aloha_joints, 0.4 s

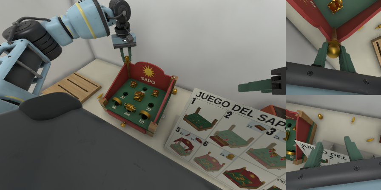R joints 110 42 -51 128 -103 101 53, 465 -145 326, 52 24 -82, 43 -90 0, 49. L joints 124 49 -88 80 -86 98 -107, 575 352 211, 0 0 -100, -67 74 0, 26. Torso joints 410. Base. Camera 179 36 509, 55 29 -78, 47 -88 0
[2.161, 0.862, -1.538, 1.404, -1.506, 1.713, -1.860, 0.24, 1.927, 0.730, -0.888, 2.231, -1.790, 1.767, 0.919, 0.45, 0.410, 0.000, 0.000, 0.000]

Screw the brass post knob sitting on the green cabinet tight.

[2.166, 0.866, -1.550, 1.414, -1.497, 1.700, -2.344, 0.22, 1.923, 0.733, -0.888, 2.234, -1.791, 1.765, 0.920, 0.45, 0.410, 0.000, 0.000, 0.000]
